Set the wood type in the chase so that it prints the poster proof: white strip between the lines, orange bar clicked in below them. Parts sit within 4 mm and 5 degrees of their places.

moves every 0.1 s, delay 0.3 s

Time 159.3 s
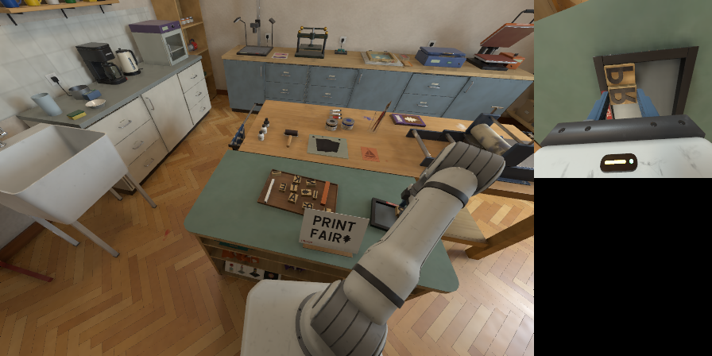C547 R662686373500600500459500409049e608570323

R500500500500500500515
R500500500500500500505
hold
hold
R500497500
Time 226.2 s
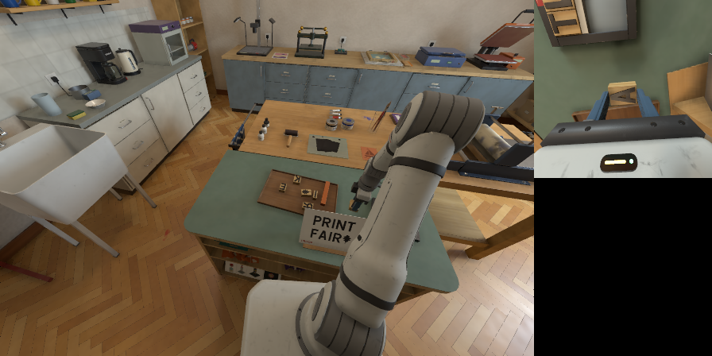C546 R609674371499600500460500408049e579543322

R562505482
R558505483
R550505485
R539505489
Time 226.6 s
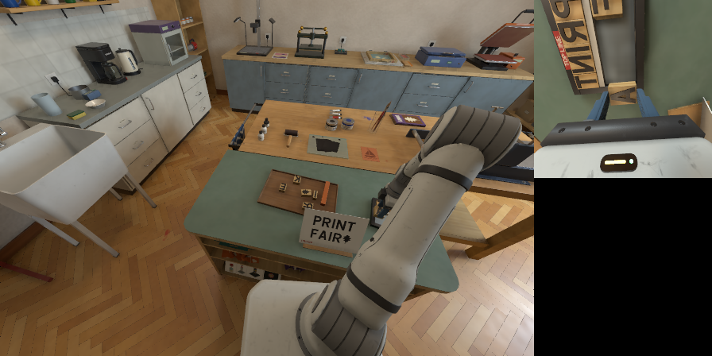C546 R638676363499600500460500408049e593549318

R527504493
R517503495
R508501497
R503501499
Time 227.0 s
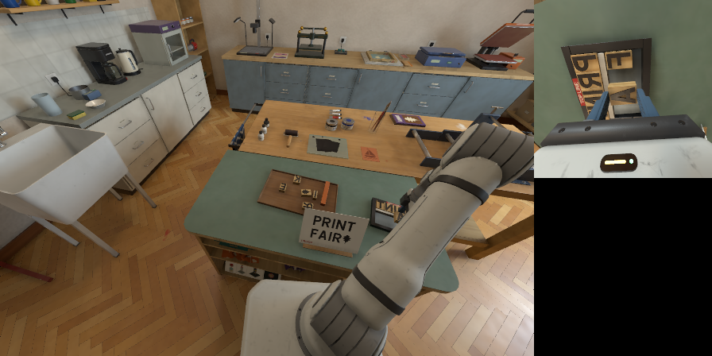C546 R653678359500600500460500408049e602555315

R501500500
hold
hold
hold
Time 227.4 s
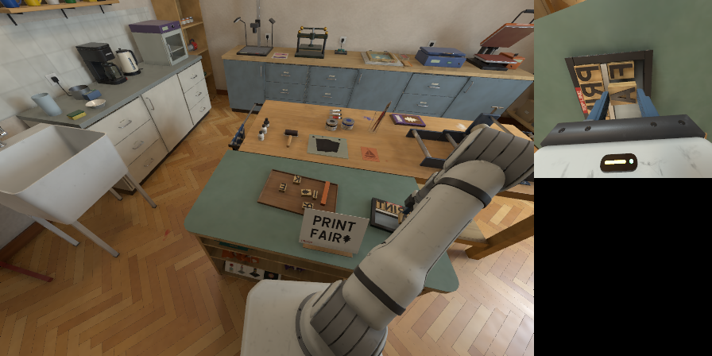C546 R655678358500600500460500408049e604556315

hold
R500505500500501500500
R500510500
R500513500
R500513500
R500512500
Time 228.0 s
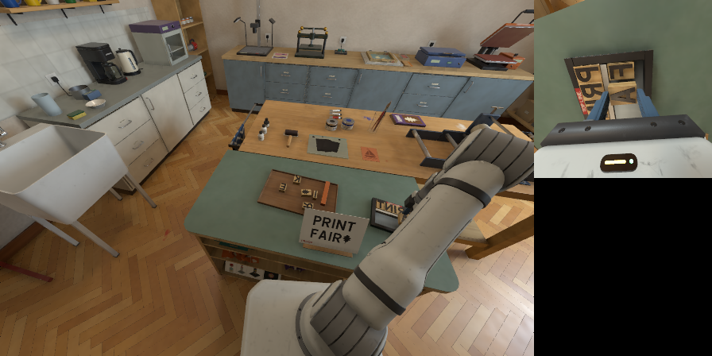C546 R655681358500600500459500409049e604557315

R502509500
R502505499
R501503499
R500501499
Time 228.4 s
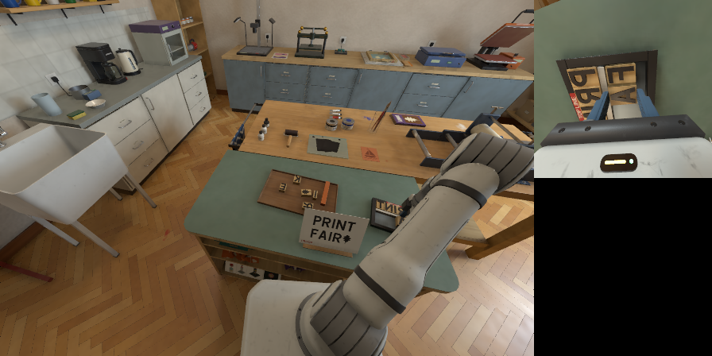C546 R655686358500600500459500409049e606560316

hold
hold
R500500500500500500514
R500500500500500500505
hold
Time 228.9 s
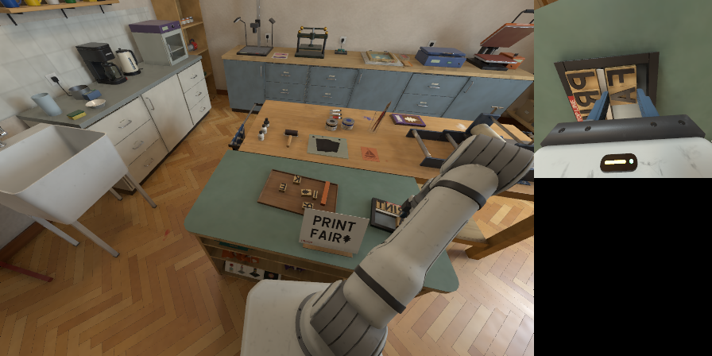C546 R655686358500600500459500409049e606560317

hold
R500496500
R500489500
R495485502
